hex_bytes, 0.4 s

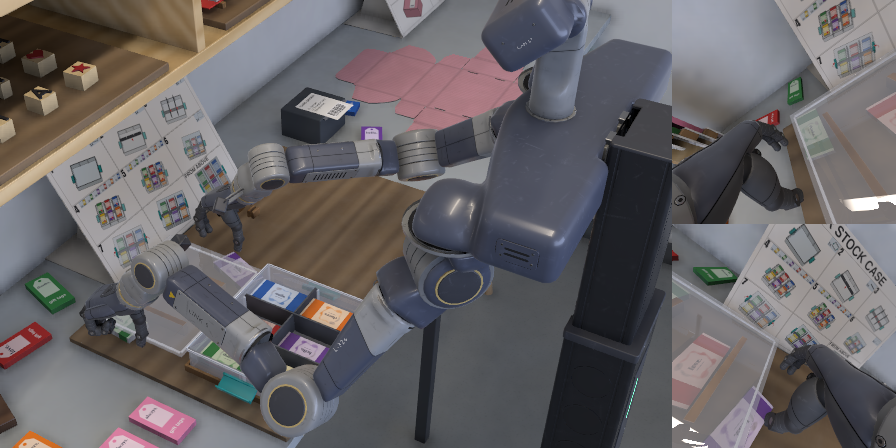R -223 1124 1389, -2 100 1, -81 -2 58, 66, tips 15 6 125, 24 87 125, 7 87 125, -10 40 66, -21 39 59. L -372 1125 1126, -2 100 1, 92 3 -40, 66, tips 15 -6 124, 24 -87 126, 6 -87 125, -10 -40 66, -22 -39 60. Base. Camera 1188, 0 62 79, 100 0 0

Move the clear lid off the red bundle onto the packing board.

80C80885480080080050080080080080080080080080080080080080080080080081680484A80080080050B800800800800800800800800800800800800800800800800800800
